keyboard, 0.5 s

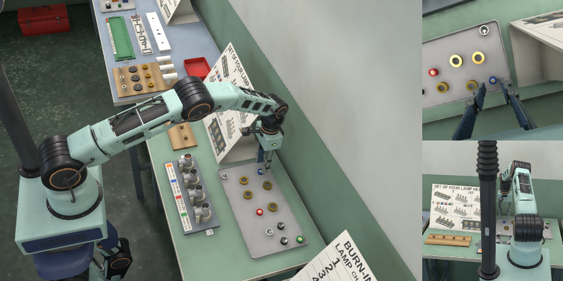R 231 1120 937, 0 100 -1, -29 1 96, 40. Base. Camera 1182, 3 73 68, 100 -4 0

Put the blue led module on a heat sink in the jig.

> a1 f27
